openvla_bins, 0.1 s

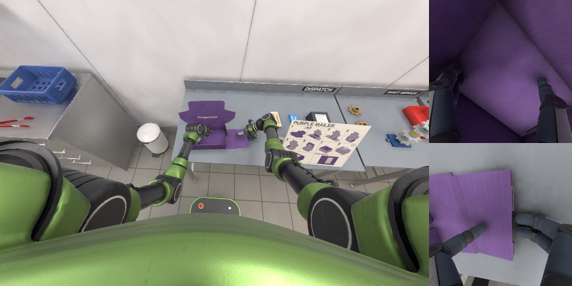R 217 -33 1035, -16 43 89, 99 4 16, 44, tips 0 -31 130, 12 31 130, -12 30 130. L -77 -33 1019, -8 37 92, 76 -58 30, 126, tips 0 75 146, 12 -74 147, -12 -73 147. Base. Camera 916, 0 -44 -90

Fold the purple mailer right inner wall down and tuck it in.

122 129 127 128 128 128 90 128 128 128 128 128 128 128 128 128 128 128 128 128 128 128 255 128 128 128 128 128 128 128 128 128 128 128 128
